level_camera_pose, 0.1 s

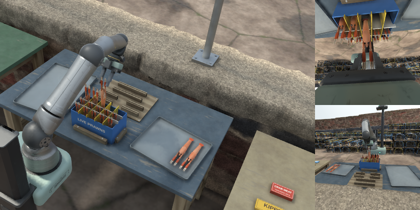R -152 1116 1371, -30 78 -56, 89 1 -46, 33. Base. Camera 1401, 7 67 74, 99 -11 0
R462779593470578444589501454033 B500500500

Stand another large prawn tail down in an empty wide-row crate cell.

R463790593470578445589501453027
